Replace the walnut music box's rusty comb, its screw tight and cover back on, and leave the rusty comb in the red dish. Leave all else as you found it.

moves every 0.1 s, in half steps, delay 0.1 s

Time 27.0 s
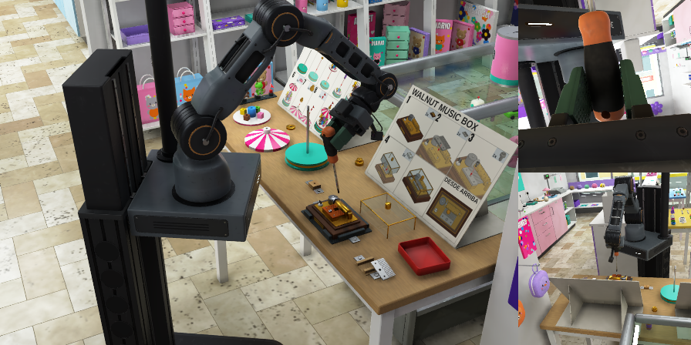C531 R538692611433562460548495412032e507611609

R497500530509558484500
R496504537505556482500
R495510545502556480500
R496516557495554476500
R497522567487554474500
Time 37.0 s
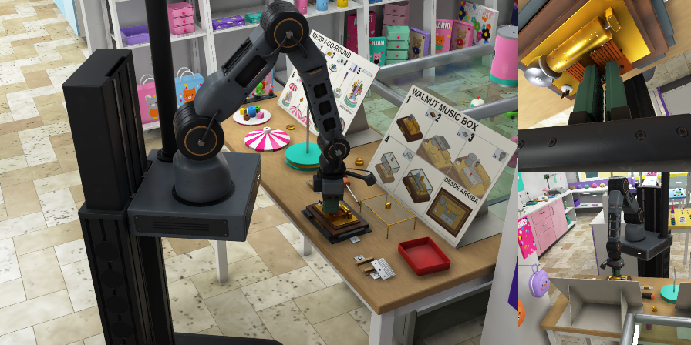C531 R541741607500600500523500403007e510612602

R498500499500386500500
R498500499500384500500
R500500500500384500500
R500500500502384501500
R500500500502384501500
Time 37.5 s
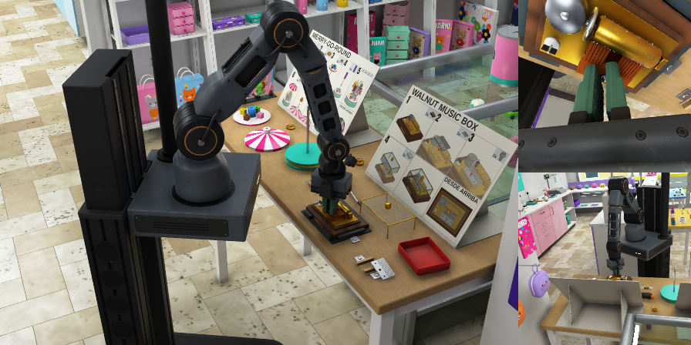C531 R541741607500600500594500466007e510612602

R500500500500384500500
R500500500500382500500
R500500500502384501500
R501500498502384501500
R501500498500384500500
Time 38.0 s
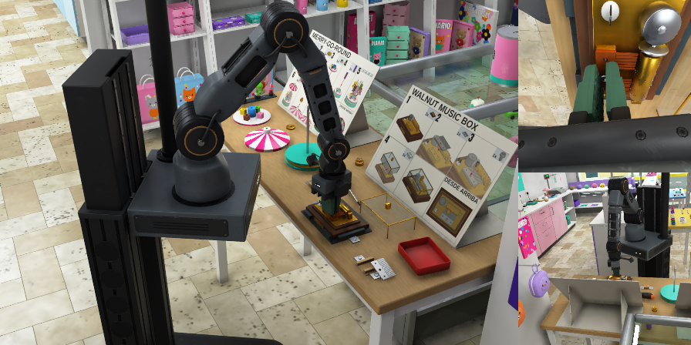C531 R540741607499600500572501570007e510612602

R500500500501392498500
R500500500503434499500
R500500500500478500500
hold
hold
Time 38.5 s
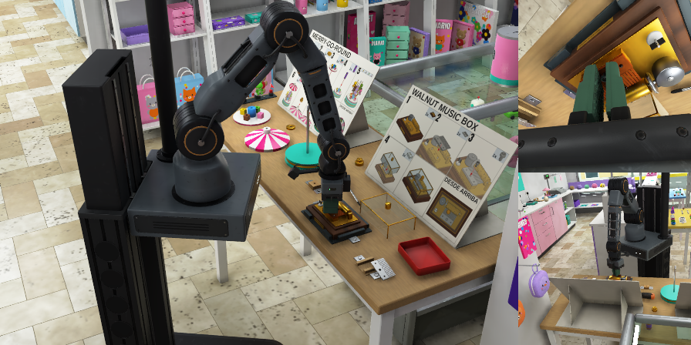C531 R541741607500600500505500600007e510612602

R500500500500500500510
R500500500500500500508
hold
hold
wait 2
R500500500500508500500
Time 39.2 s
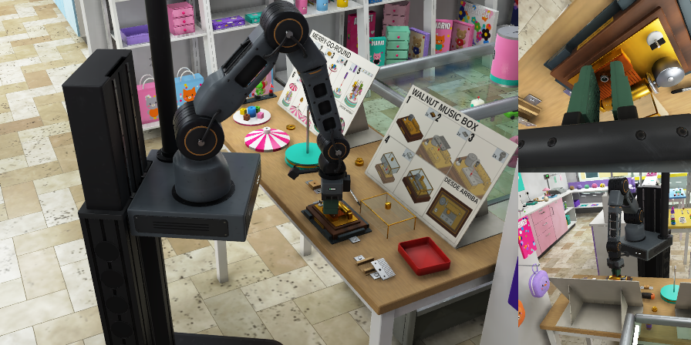C531 R541741607500600499506501600015e510612602

R500502500500550500500
R500502500500594500500
R500500500500612500500
R500500500498614499500
R500500500498616499500
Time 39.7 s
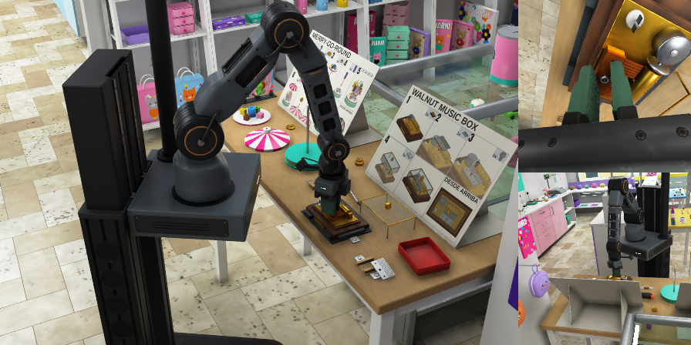C531 R541741607500600500569500573015e510612602

R500500500500616500500
R501500498500616500500
R501500498500616500500
R500500500497618501500
R500500500497614501500
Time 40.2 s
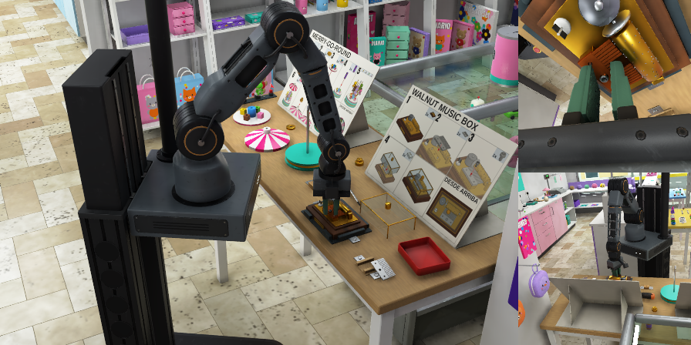C531 R541741607500600500595500470015e510612602

R500500500500614500500
R500498500500616500500
R500498500498616499500
R500500500498614499500
R498500499498616499500
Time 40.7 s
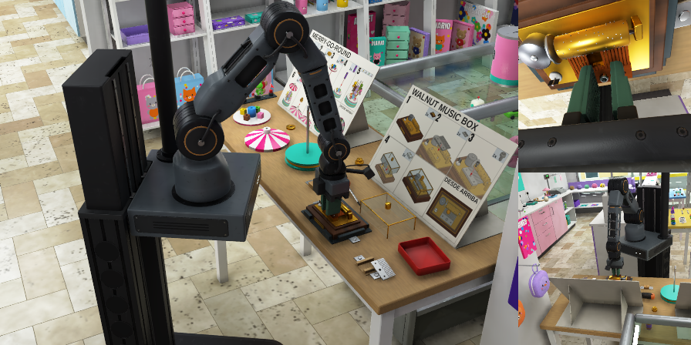C531 R541741607499600500527500404015e510612602

R498500499500616500500
R500500500500616500500
R500500500498616499500
R500500500498618499500
R500500500500616500500
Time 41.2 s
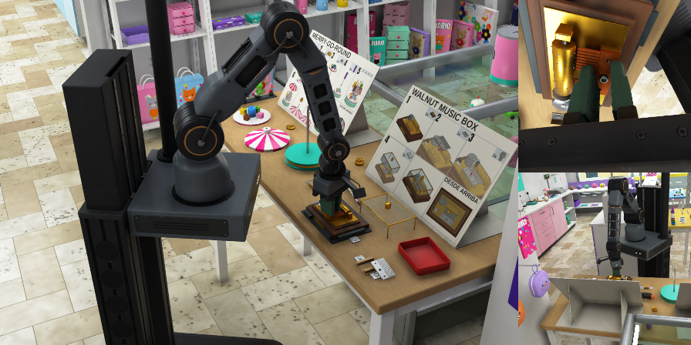C531 R540741607500600499426499433015e510612602

R500500500500616500500
R500500500498616499500
R500500500498614499500
R500500500500616500500
R500500500500618500500
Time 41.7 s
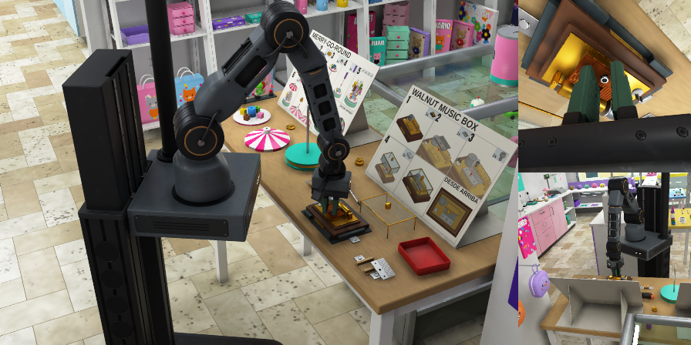C531 R540741607500600499407500536015e510612602

R500500500498608499484
R500500500498566499500
R500500500500524500500
hold
hold
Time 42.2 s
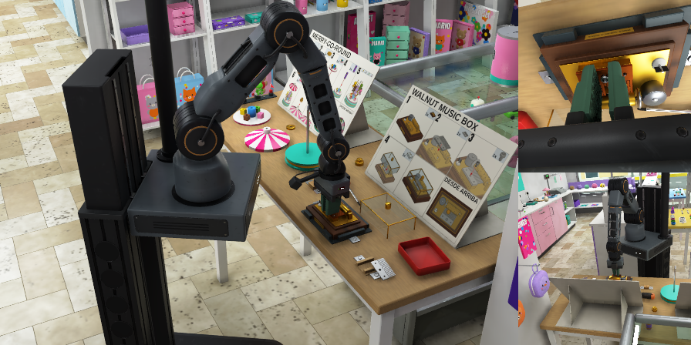C531 R540741607500600500457500590008e510612602

hold
R500500500500492500500
R500500500500450500500
R500500500500406500500
R500500500502388501500
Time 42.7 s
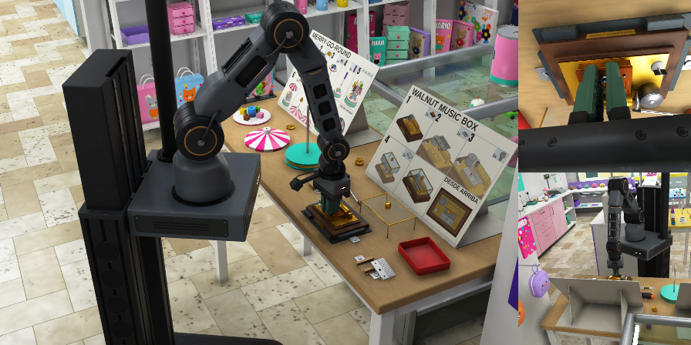C531 R540741607500600500443500582007e510612602

R500500500502386501500
R500500500502384501500
R500500500502384501500
R500500500502384501500
R500500500500382500500
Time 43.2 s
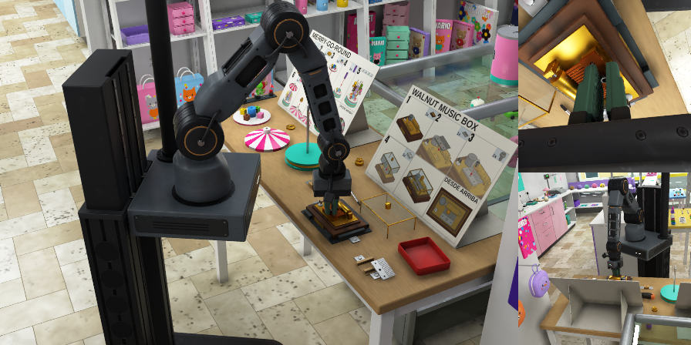C531 R541741607500600500401499487007e510612602

R500500500500384500500
R500500500502384501500
R498500499502384501500
R498500499502382501500
R498500499500384500500
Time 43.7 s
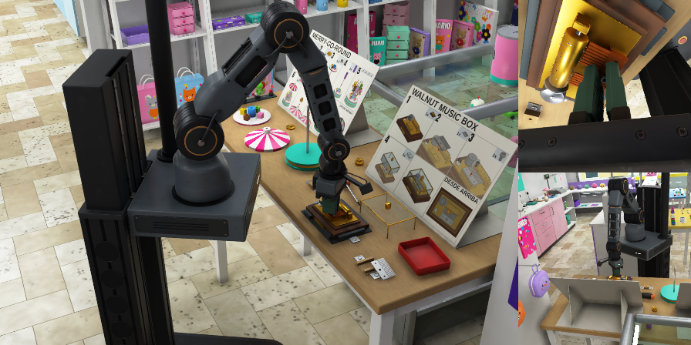C531 R541741607500600500468500405007e510612602

R498500499500384500500
R498500499502384501500
R498500499501384503500
R498500499500386500500
R498500499500382500500
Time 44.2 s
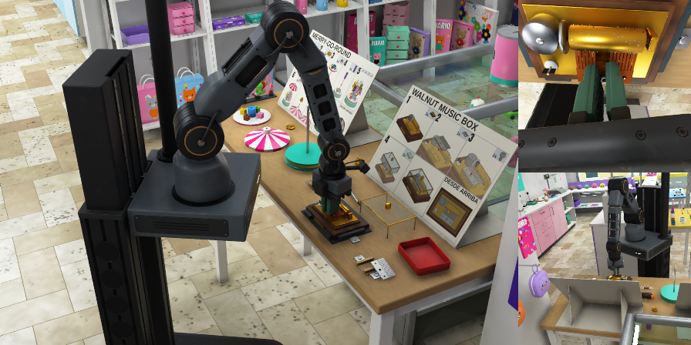C531 R541741607499600500570500429007e510612602

R498500499500384500500
R499500497502384501500
R499500497502384501500
R498500499500382500500
R501500498500384500500
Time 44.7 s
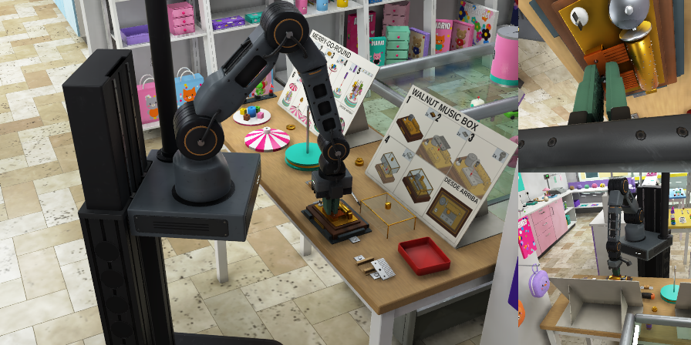C531 R540741607500600500591500542007e510612602

R501500498500384500500
R501500498502384501500
R500500500502392501500
R500500500500432500500
hold
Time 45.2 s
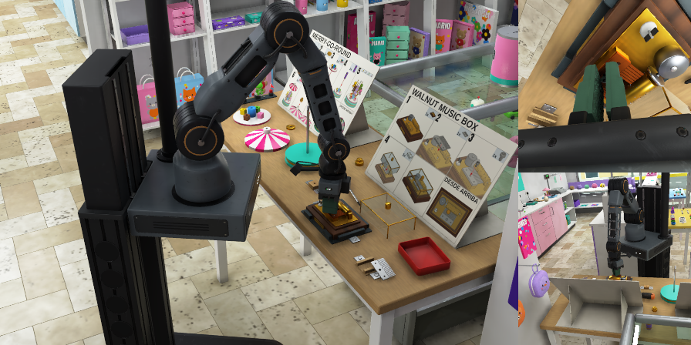C531 R540741607499600500516500599007e510612602

hold
R500500500500500500500
R500500500500500500510
R500500500500500500508
hold
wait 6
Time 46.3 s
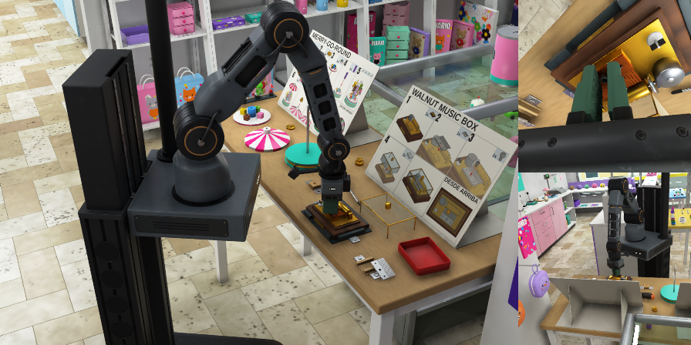C531 R540741607499600499506501600014e510612602

hold
R501500498500508500500
R501500498500550500500
R500500500500594500500
R500500500498612499500
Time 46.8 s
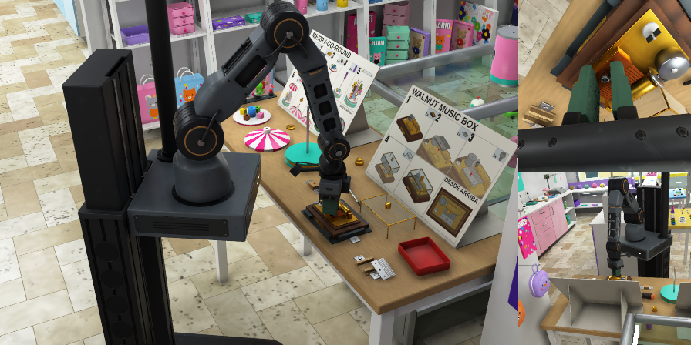C531 R541741607499600500531501595015e510612602

R500500500498616499500
R500500500498616499500
R500500500498616499500
R500500500500618500500
R500500500500616500500
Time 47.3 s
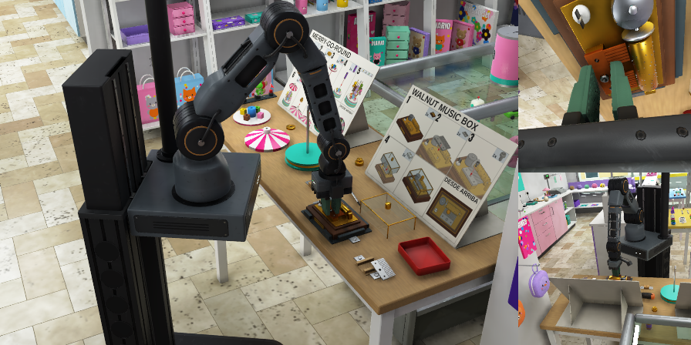C531 R541741607500600499599500514015e510612602

R500500500498616499500
R500500500498616499500
R500500500500616500500
R500500500500616500500
R500500500500616500500
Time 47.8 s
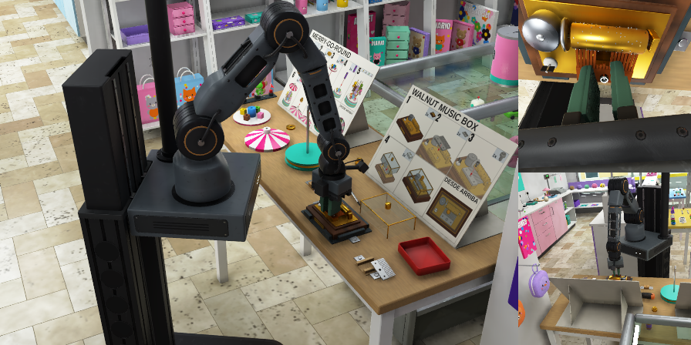C531 R541741607500600500557500418015e510612602

R500500500500616500500
R500500500497616501500
R500500500497616501500
R500500500498618499500
R500500500500616500500
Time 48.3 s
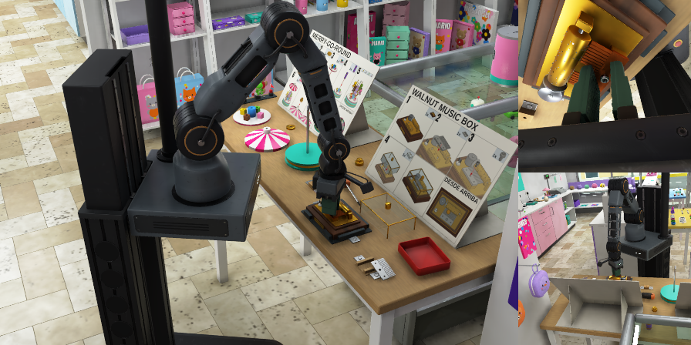C531 R541741607499600499442499418015e510612602

R500500500500616500500
R500500500498614499500
R500500500498616499500
R500500500498616499500
R500500500498616499500
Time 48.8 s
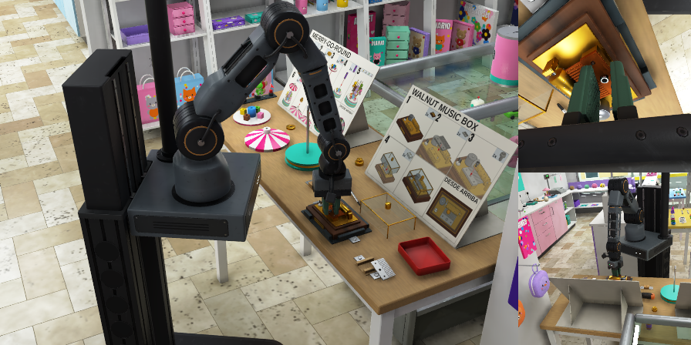C531 R541741607499600500401499515015e510612602

R500500500498616499500
R500500500500616500500
R500500500500608500484
R500500500498566499500
hold
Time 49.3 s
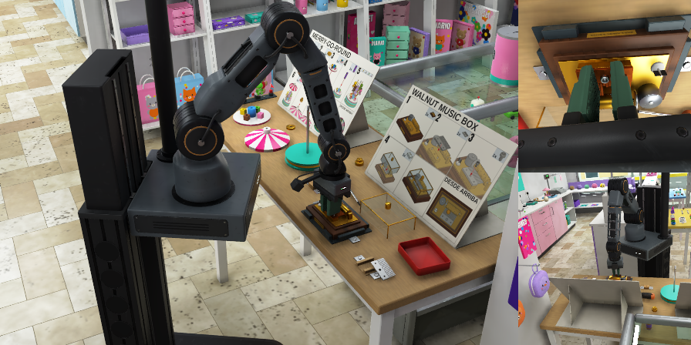C531 R541741607499600500453500588015e510612602

R500498500500502500500
hold
hold
R500500500500492500500
R500500500500452500500
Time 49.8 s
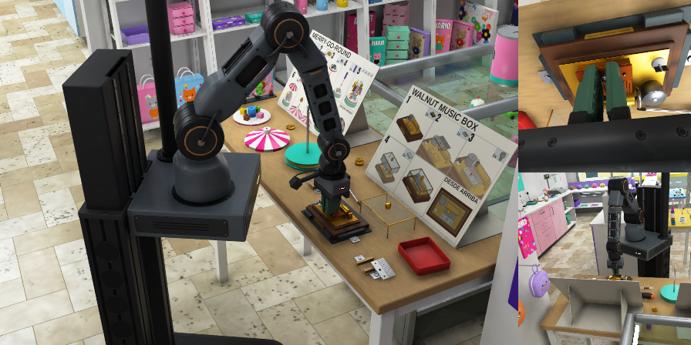C531 R541741607499600500456500590008e510612602

R500500500502406501500
R500500500502386501500
R500500500502386501500
R500500500502386501500
R500500500502384501500
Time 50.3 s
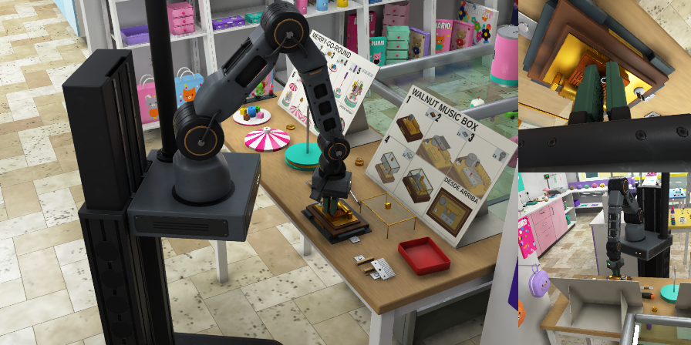C531 R541741607499600500402499520007e510612602

R500500500502382501500
R500500500502386501500
R500500500502384501500
R500500500502384501500
R500500500502384501500
